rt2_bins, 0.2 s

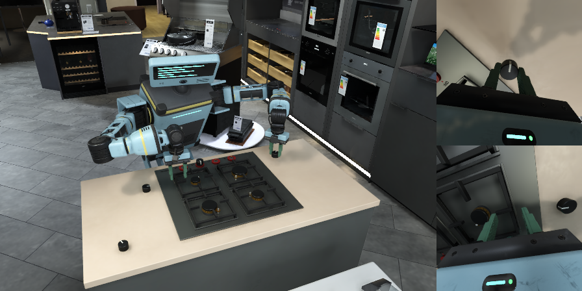R 435 -205 941, 6 -2 -100, -30 -95 0, 51. L 516 313 929, 1 0 -100, 91 42 1, 35. Base. Camera 1586 -764 1812, -72 49 -49, 56 83 0

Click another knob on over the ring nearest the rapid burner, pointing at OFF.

0 148 96 128 128 125 131 136 121 120 129 128 128 98 201 128 128 128
